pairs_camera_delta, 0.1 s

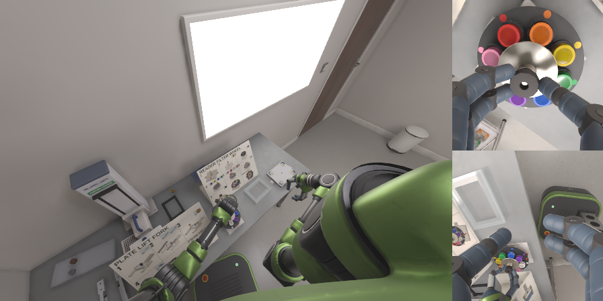R 348 221 795, -15 62 77, 48 73 -49, 32, tips 0 -25 146, 12 24 146, -12 24 146. L 20 374 905, -3 71 70, 27 -67 69, 23, tips 0 19 145, 12 -21 147, -12 -20 147. Base. Camera 1823, 0 -64 -77

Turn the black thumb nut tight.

R: thumb thumb_x=+0 thumb_y=-1 thumb_z=-1 index index_x=+0 index_y=+0 index_z=+0 middle middle_x=+0 middle_y=+0 middle_z=+0 | L: position x=-1 y=+1 z=-1 rotation rx=-0.3 ry=-11.1 rz=-13.0 grip=+6 thumb thumb_x=+0 thumb_y=+4 thumb_z=+0 index index_x=+0 index_y=-3 index_z=+0 middle middle_x=+0 middle_y=-3 middle_z=+0 | base forward=+0 left=+0 turn_left=+0.0
